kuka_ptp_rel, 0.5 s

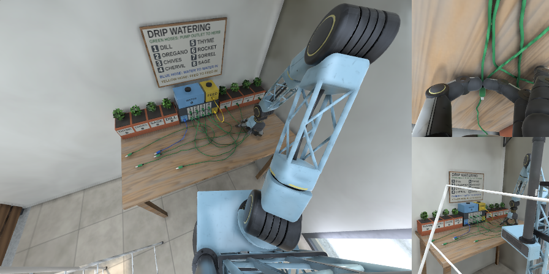R joints 23 36 10 122 -33 12 -30, 638 -158 803, 20 -7 -98, 68 73 8, 1, tips 0 -8 156, 30 115 165, 0 16 157, -30 110 169. Torso joints 463. Base. Head -2 54. Camera 13 201 1605, 59 -2 -81, -3 -100 0

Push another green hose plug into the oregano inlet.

PTP_REL {A1 4.15, A2 -2.12, A3 4.44, A4 -0.37, A5 1.05, A6 2.97, A7 -3.39}
GRIP(0.0)
SET_index({index_x 0.0, index_y 2.8, index_z -1.7})
SET_ring({ring_x 0.0, ring_y 3.4, ring_z -2.2})
